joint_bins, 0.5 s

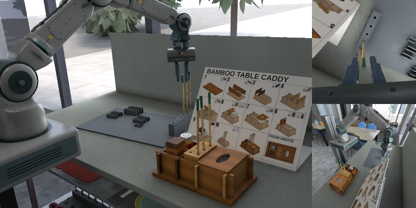R joints 4 50 -15 68 13 64 -57, 687 -128 1021, 0 0 -100, -62 78 0, 22. Torso joints 598. Base. Camera -325 -913 1345, 69 65 -32, 66 -75 -7

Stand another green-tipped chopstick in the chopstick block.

128 128 128 128 128 128 128 0 128 128 128 128
